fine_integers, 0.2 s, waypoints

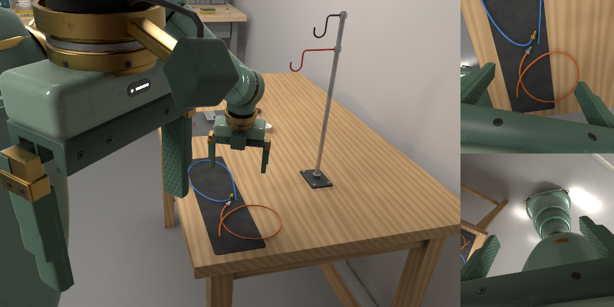R 344 52 444, 0 0 -100, 0 -100 0, 110. L 126 609 139, -7 13 -99, 90 43 -1, 110. Base. Camera 528 -113 635, -44 75 -49, 85 52 4
34406,5155,44369,31411,6,-25,11000,12637,60939,13866,-16104,-25468,-1074,10986,0,0,0

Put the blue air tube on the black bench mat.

34400,5200,44364,31416,8,-19,11000,12722,60858,14214,-16085,-25490,-1082,10986,-1,2,4
